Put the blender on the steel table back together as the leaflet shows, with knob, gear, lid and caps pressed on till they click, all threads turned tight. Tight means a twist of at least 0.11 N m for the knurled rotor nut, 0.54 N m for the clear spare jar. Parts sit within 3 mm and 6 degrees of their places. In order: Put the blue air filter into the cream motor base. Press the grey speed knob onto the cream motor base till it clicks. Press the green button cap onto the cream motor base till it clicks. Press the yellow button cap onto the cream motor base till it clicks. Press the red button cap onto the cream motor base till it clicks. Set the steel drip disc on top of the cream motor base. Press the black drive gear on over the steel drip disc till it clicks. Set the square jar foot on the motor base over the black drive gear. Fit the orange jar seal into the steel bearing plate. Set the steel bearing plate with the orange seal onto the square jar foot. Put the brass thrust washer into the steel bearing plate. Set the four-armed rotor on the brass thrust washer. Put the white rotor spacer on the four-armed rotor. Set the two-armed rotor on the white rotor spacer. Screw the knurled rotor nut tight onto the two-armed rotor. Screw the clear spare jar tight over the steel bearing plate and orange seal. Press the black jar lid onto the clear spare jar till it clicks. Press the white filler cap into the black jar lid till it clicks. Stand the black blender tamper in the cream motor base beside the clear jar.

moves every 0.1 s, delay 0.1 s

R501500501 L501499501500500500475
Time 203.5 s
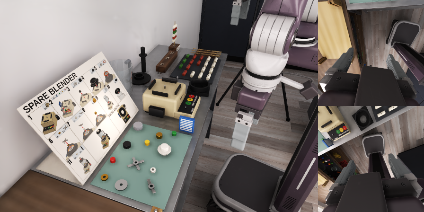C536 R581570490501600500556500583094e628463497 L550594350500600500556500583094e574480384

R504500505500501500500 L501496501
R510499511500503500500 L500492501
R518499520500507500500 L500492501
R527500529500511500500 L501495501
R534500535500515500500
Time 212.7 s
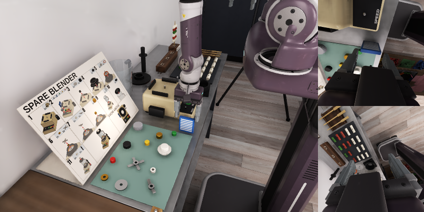C536 R599570548500600500582500443094e605464498 L525641423501600500593499464069e527514422

L500508499
L500502499
hold
hold
L501499499500500500486
hold
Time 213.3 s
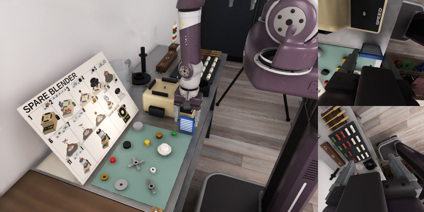C536 R599570548500600500582500443094e605464498 L525646424500600500593500464069e526519423

hold
hold
L500498499
L500492499
L498483500
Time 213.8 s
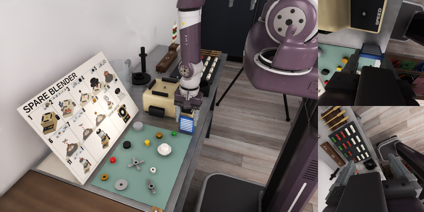C536 R599570548500600500582500443094e605464498 L525646424500600500593500464059e526519423

L493471504
Re500501500 L488462509e501464498
L485457512e506461494
L482455513
L478456516
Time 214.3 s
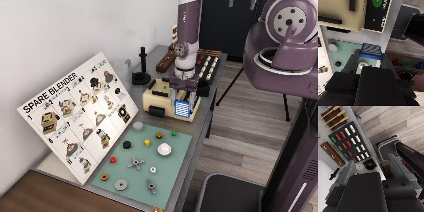C536 R599570548500600500582500443094e605464498 L519627428499600500593501464059e528503421

L474461519
L467475525
L462489529
L463501528
L468508524
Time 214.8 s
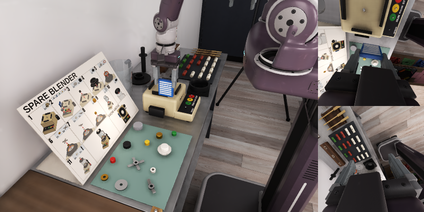C536 R599570548500600500582500443094e605464498 L502613441500600500593500464059e529494419

L481513514
L494514504
L500509499
hold
hold
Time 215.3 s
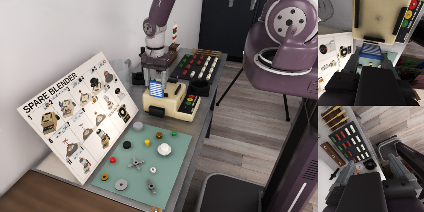C536 R599570548500600500582500443094e605464498 L495619447500600500593500464059e524502423

hold
L501508498
L500517497
L500523497
L500524498501499501500
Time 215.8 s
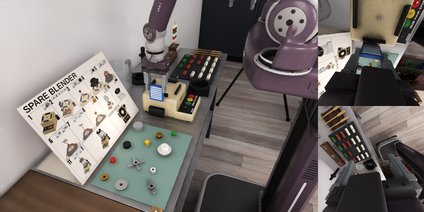C536 R599570548500600500582500443094e605464498 L495624446500600500593500464059e523505423

L501521498
L501515498
L501510498500500500500
L500507499
hold
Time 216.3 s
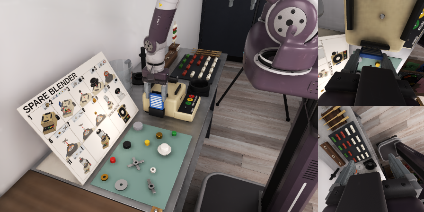C536 R599570548500600500582500443094e605464498 L495633446500600500594501465059e521514425

hold
hold
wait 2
L500506499
L500512499
L500515499
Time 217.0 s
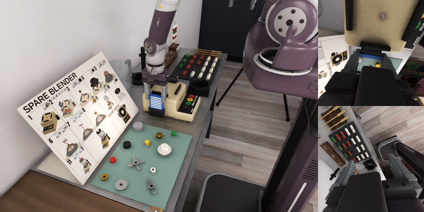C536 R599570548500600500582500443094e605464498 L495635446500600500594500465059e520516426

L501514499
L501510498
L501506498
hold
hold
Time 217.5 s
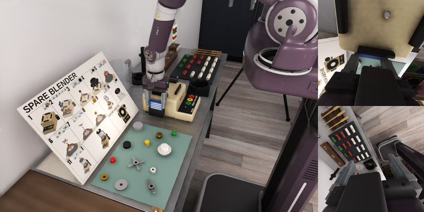C536 R599570548500600500582500443094e605464498 L495642446500600500594500465059e519522426

hold
hold
L501499499500500500510
L501499499500500500509
hold
hold
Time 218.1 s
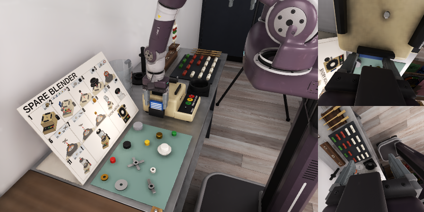C536 R599570548500600500582500443094e605464498 L495642446500600500594500465069e519522426

hold
hold
L500492499
L499485498500499500500
L496479494500494500500
L490477490500487500500
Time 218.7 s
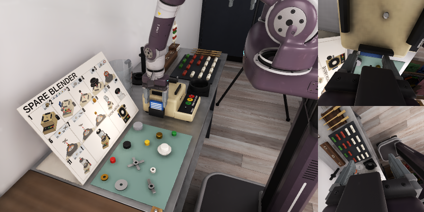C536 R599570548500600500582500443094e605464498 L495639446500600500594500466068e519519426

L484487484500479500500
L479500480500474500500
L477513479500472500500
L477521479500472500479
L479526481500474500500
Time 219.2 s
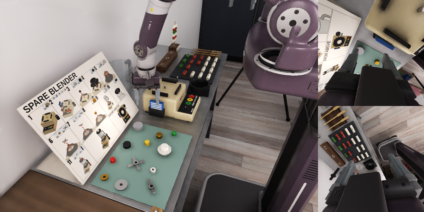C536 R599570548500600500582500443094e605464498 L486635437500600500600500505068e514517419

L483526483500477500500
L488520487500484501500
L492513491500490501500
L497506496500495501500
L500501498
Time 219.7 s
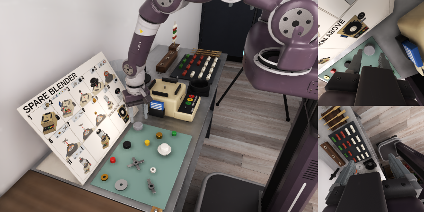C536 R599570548500600500582500443094e605464498 L477647430500600500591500540047e508530414

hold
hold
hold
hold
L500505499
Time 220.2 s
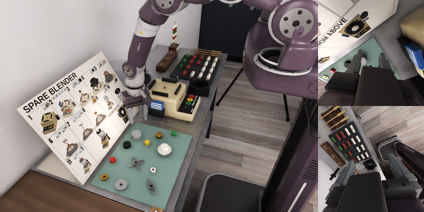C536 R599570548500600500582500443094e605464498 L477648429500600500591500542047e508530414

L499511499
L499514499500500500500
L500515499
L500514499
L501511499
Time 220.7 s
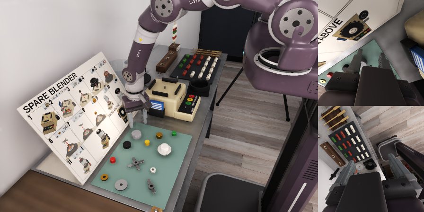C536 R599570548500600500582500443094e605464498 L476654429500600500591500542047e508536414

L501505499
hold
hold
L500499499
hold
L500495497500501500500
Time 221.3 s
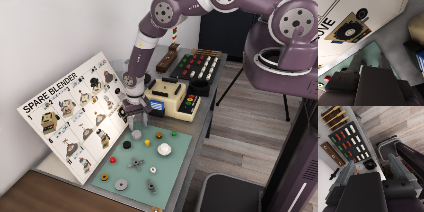C536 R599570548500600500582500443094e605464498 L476657429500600500591500542047e508539414

L500488493500503500500
L500483486500508500500
L500480476500514500500
L500483472500516500500
L500490476500513499500
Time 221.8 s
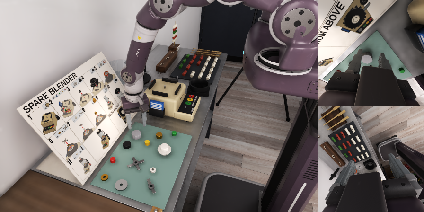C536 R599570548500600500582500443094e605464498 L476649422499600500596501527047e507532410

L500496485500508499500
L500499493500504500500
hold
L501499500
hold
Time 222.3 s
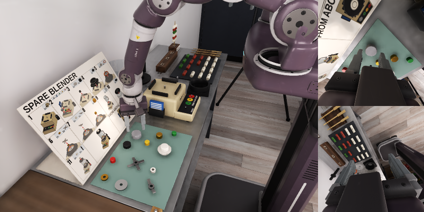C536 R599570548500600500582500443094e605464498 L476648416500600500599500516047e505528406

hold
L501505499
L501511499
L501514499
L500515500
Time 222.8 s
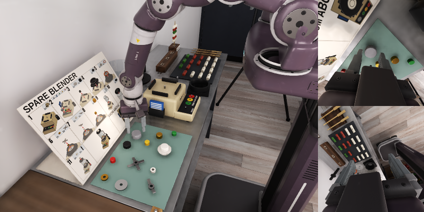C536 R599570548500600500582500443094e605464498 L476651417500600500599500516047e505531406

L500514500
L501511499
L501505499
hold
hold
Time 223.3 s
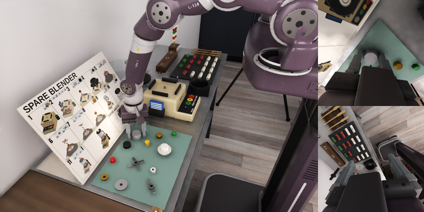C536 R599570548500600500582500443094e605464498 L476657417500600500599500517047e505537406

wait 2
L500499499500500500460
L500499499500500500460
L501499499500500500490
L501499499500500500490
L501495500500499500490
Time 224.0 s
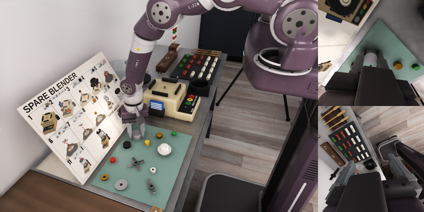C536 R599570548500600500582500443094e605464498 L476657417500600500599500517037e505537406

L502488501500498500500
L509480505500494500500
L520473511500487500500
L529469516500482500500
L535467520500479499500
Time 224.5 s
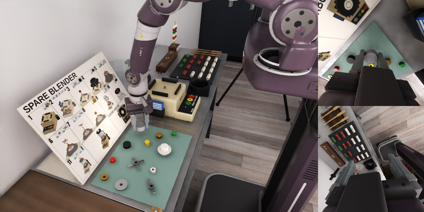C536 R599570548500600500582500443094e605464498 L482647420499600500595501530037e507528409

L537468521500477499500
L538468522500477499500
L538469522500477499500
L539471522500477499500
L541478524500476499500
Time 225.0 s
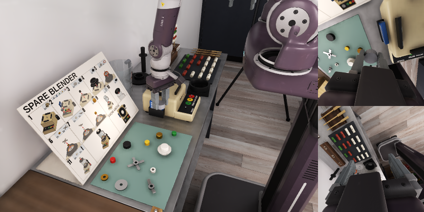C536 R599570548500600500582500443094e605464498 L501630433499600500574501567037e520509418

L544486526500476499500
L543498524500477499500
L538511521501480499500
L529518516501484499500
L519516510501490500500
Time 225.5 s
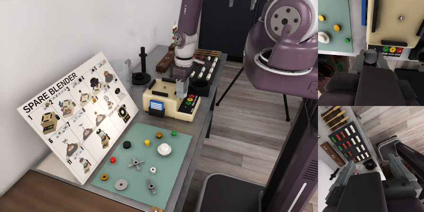C536 R599570548500600500582500443094e605464498 L523629446500600499541501591037e534504429

L510511505501495500500
hold
hold
hold
L501507499
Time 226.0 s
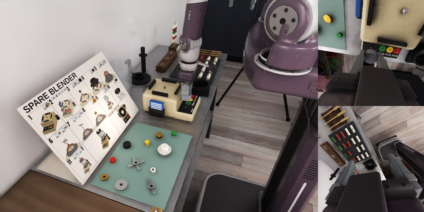C536 R599570548500600500582500443094e605464498 L526633448500600500535500594037e537508433

L501515499
L500519499
L500519499
L500515499
L500510499
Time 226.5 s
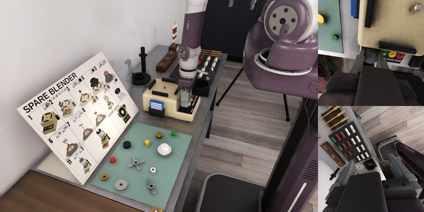C536 R599570548500600500582500443094e605464498 L526641448500600500535500594037e536515435

L501507499
L501505499
L500503499
hold
hold
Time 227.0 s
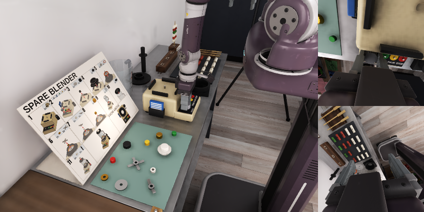C536 R599570548500600500582500443094e605464498 L526644448500600500535500594037e535519436

hold
hold
hold
L501502499
L501505499
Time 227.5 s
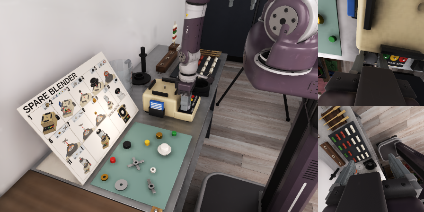C536 R599570548500600500582500443094e605464498 L526645448500600500535500594037e535519436

L501506499
L500506499
L500509499
L500511499
L501512499
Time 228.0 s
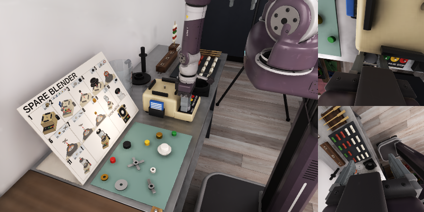C536 R599570548500600500582500443094e605464498 L526646448500600500535500594037e534521436

hold
hold
hold
L501508499
L501504499
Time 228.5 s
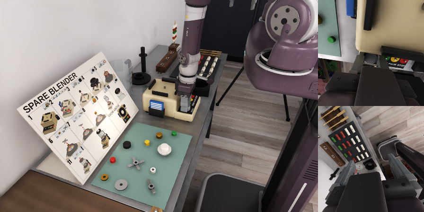C536 R599570548500600500582500443094e605464498 L526646448500600500535500594037e534521437

L501501500
L501499500
L501498500
hold
hold
L501499499
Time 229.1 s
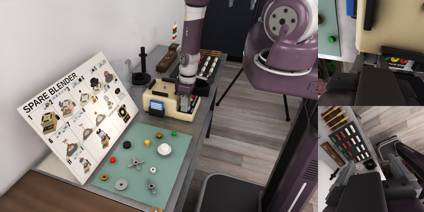C536 R599570548500600500582500443094e605464498 L526646448500600500535500594037e535521436

L501499499500500500510
L501499499500500500506
hold
hold
hold
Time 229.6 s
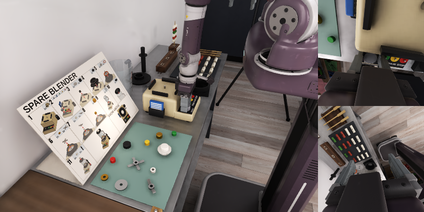C536 R599570548500600500582500443094e605464498 L526646448500600500535500594043e535521436

L500500499
hold
hold
L501493499
L500485497500501500500
L496481489500508500500
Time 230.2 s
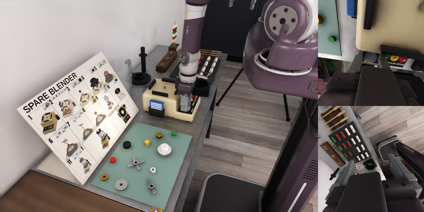C536 R599570548500600500582500443094e605464498 L526644448500600500535500594043e535520436

L491482480500516500500
L487489471500522500500
Re500499500 L485497465500526499500e485497474
Re500499501 L484506463500528499500e487506469
Re500499501 L484512464500528500485e489513468
